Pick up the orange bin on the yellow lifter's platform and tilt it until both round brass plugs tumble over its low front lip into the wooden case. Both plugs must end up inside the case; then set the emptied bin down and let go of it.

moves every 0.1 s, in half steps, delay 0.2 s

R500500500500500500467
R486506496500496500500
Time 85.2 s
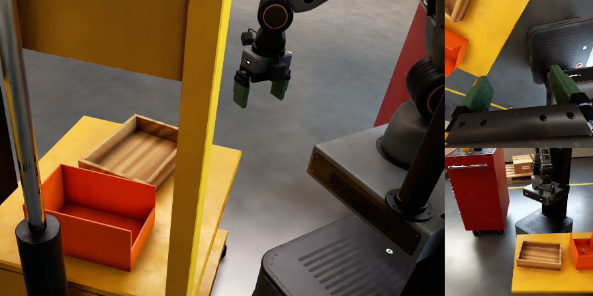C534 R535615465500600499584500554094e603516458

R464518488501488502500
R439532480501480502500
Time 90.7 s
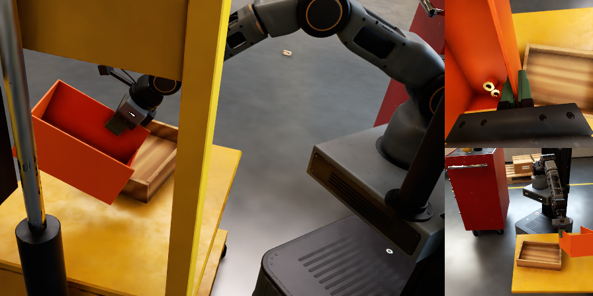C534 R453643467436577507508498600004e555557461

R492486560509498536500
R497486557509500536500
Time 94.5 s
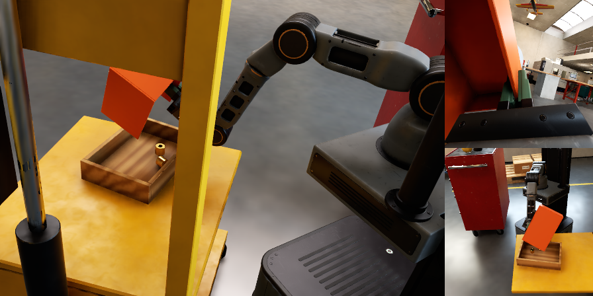C534 R473630509417448520544461581004e553582484

R434508470480490468500
R438510469482490468500
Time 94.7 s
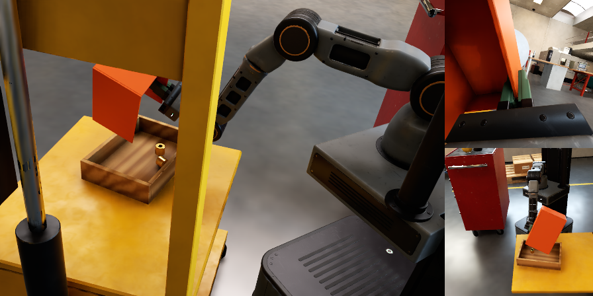C534 R465631506411459519536462585004e553579482

R443510466481490470500
R447512465479492470500
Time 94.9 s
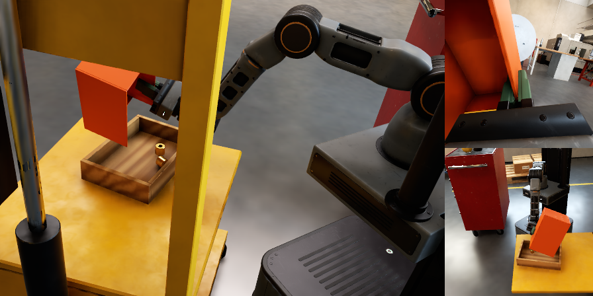C534 R458632503406472519528464589004e552577479

R452512462480494468500
R456512461480494468500
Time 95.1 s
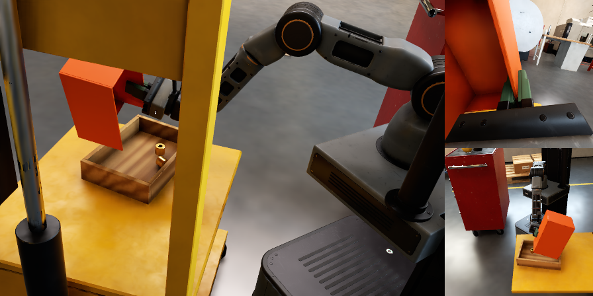C534 R452633500403483517521468592004e552575477

R461514459482494468500
R466512456482494468500
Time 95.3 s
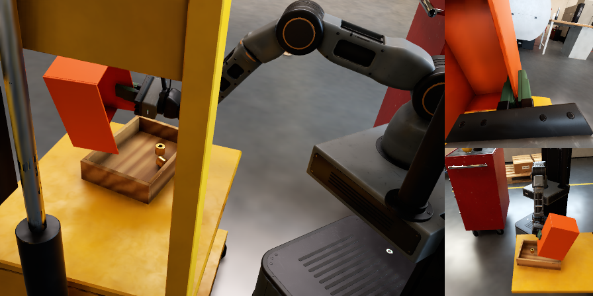C534 R447635496401497516516472595004e552573474

R474512456482496468500
R479510455482498468500
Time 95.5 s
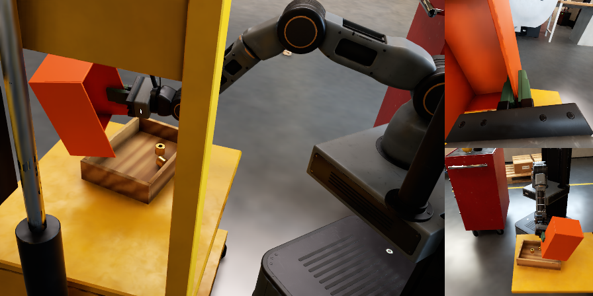C534 R443636491401510513511476597004e551572472

R486510453484500467500
R490508452484500467500
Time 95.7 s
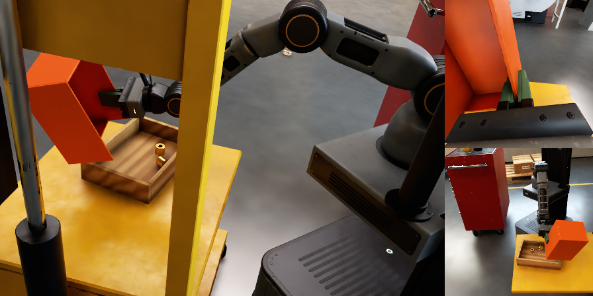C534 R441638487403523511507482598004e551570470

R498510452486500467500
R502508453486502467500
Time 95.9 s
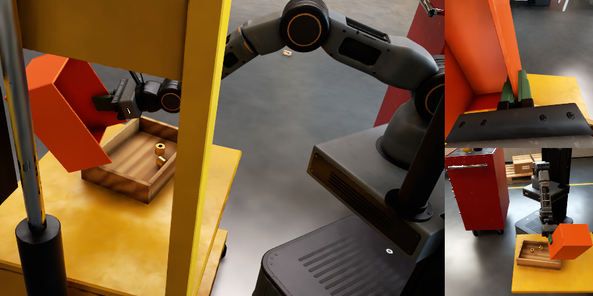C534 R439639481407536510505486599004e551569467

R507506452486504467500
R511508449486504465500
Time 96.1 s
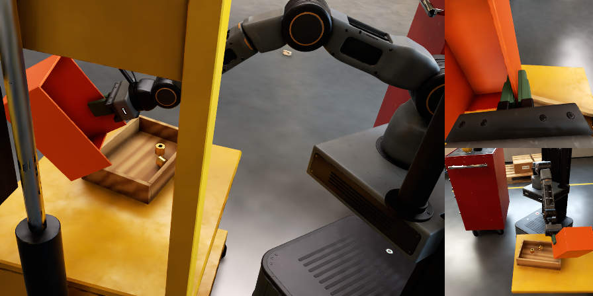C534 R439640476413548508504491599004e551567465

R520510449488504466500
R526510449490506466500
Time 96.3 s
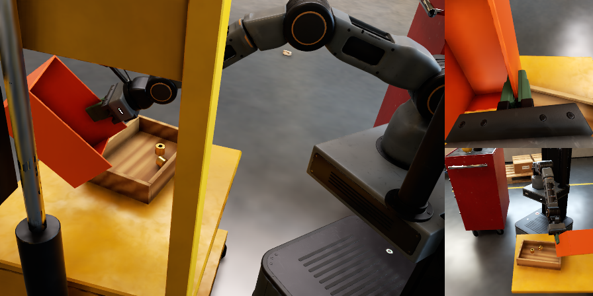C534 R440641471420559506504495600004e551567462

R530514448492506467500
R532516449492506467500
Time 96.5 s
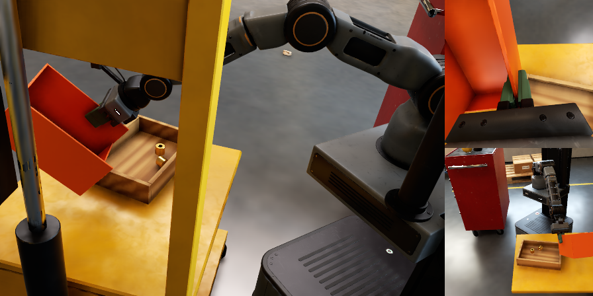C534 R442643466429570505506498600004e551566460

R536526452491508464500
R540534451493508465500
